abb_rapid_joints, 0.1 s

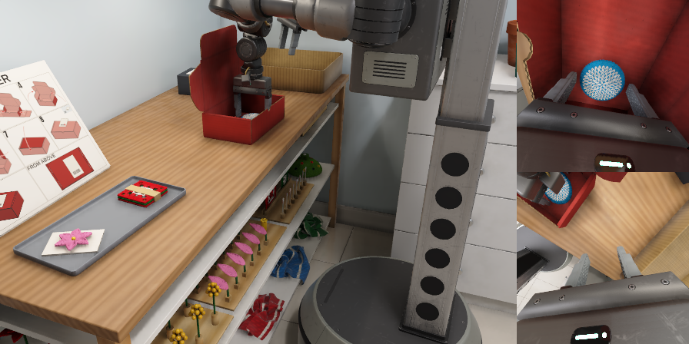R joints 122 34 -113 131 -71 5 -52, 457 -228 963, 21 0 -98, 81 -56 17, 50. L joints 94 -11 -115 78 -66 9 91, 495 -49 786, 0 0 -100, 100 2 0, 90. Torso joints 660. Base. Camera -151 1227 1283, 40 -81 -44, -90 -44 -1
T_ROB_R: MoveAbsJ [121.8,34.1,-113.0,131.1,-70.8,5.0,-51.7], vmax, fine, tool0;
T_ROB_R: g_MoveTo 50.4;
T_ROB_L: MoveAbsJ [94.3,-10.7,-114.7,78.1,-65.9,9.4,90.8], vmax, fine, tool0;
T_ROB_L: g_MoveTo 90.5;
Set_torso [660.3];
Set_base [0.0,0.0,0.0];

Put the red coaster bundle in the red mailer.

T_ROB_R: MoveAbsJ [121.7,34.1,-113.0,131.2,-70.8,4.9,-51.7], vmax, fine, tool0;
T_ROB_L: MoveAbsJ [97.7,-10.1,-113.3,80.5,-66.9,11.7,92.3], vmax, fine, tool0;
Set_torso [661.2];
